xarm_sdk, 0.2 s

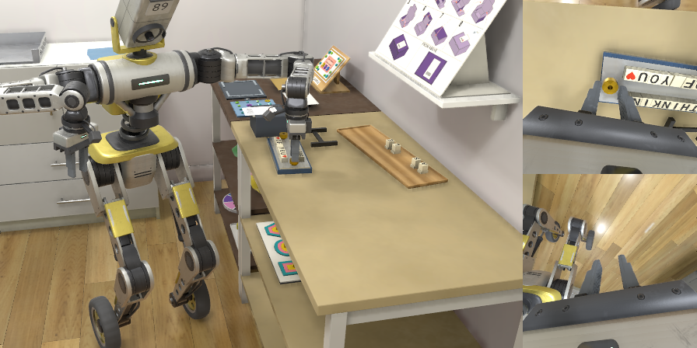R 270 -282 103, -12 -6 -99, 47 -88 0, 30. L 397 322 54, 0 0 -100, -87 50 0, 30. Base. Camera 1723 -636 792, -76 48 -44, 53 85 1
right.set_servo_cartesian([270.1, -282.4, 102.7, -179.8, 7.6, 28.3])
right.set_gripper_position(231)
left.set_servo_cartesian([397.1, 322.1, 54.3, 179.9, -0.1, -120.1])
left.set_gripper_position(233)
base.move(0.0, 0.0, 0.0)

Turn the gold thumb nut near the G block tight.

right.set_servo_cartesian([270.2, -282.4, 102.8, -179.8, 7.6, 28.3])
left.set_servo_cartesian([397.1, 322.1, 52.1, 179.9, -0.1, -92.6])
